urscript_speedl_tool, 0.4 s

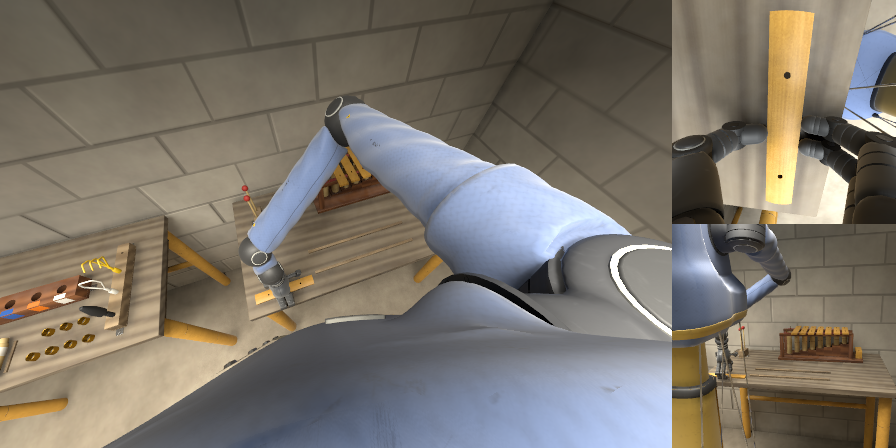R -209 925 251, -3 100 7, 36 7 -93, 37, tips 0 -31 159, 15 29 159, -15 29 160. Base. Head -16 58. Camera 929, 0 85 52, 100 0 0

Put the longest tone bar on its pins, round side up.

speedl(in_tool([0.000, 0.000, 0.000, 0.00, 0.00, 0.00]), a=5)
rq_move(223)
set_thumb([0.000, 0.018, -0.012])
set_index([0.000, -0.017, -0.008])
set_middle([0.000, -0.018, -0.008])
set_base([0.000, 0.000, 0.000])
set_head([0.00, 0.00])
